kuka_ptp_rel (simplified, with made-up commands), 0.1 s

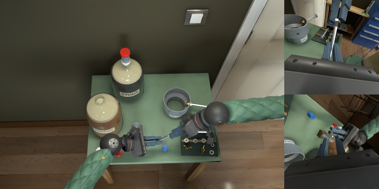R joints 86 28 -85 116 -90 49 47, 636 178 198, 0 70 -71, -63 55 54, 22. L joints 62 73 -73 118 -35 47 -77, 635 238 141, 0 -94 -34, -100 0 0, 8. Torso joints 552. Base. Camera 299 372 1297, 44 -8 -90, -19 -98 0

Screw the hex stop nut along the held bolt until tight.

R: PTP_REL {A1 0.23, A2 0.06, A3 -0.30, A4 0.13, A5 0.05, A6 -0.26, A7 -11.41}
L: PTP_REL {A1 -0.07, A2 -0.01, A3 -0.02, A4 -0.01, A5 0.00, A6 -0.03, A7 -0.09}
L: GRIP(0.0)
SET_torso({t1 0.9})
